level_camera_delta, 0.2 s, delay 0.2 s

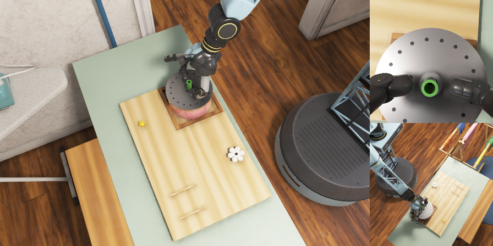R -21 953 592, -39 89 -22, -44 3 90, 42, tips 0 -34 158, 30 124 157, 0 32 160, -30 124 158. Camera 1076, -3 90 43, 100 3 0

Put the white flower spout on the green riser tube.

R505471503500500500499t500500500i500500500m500501500r500500500
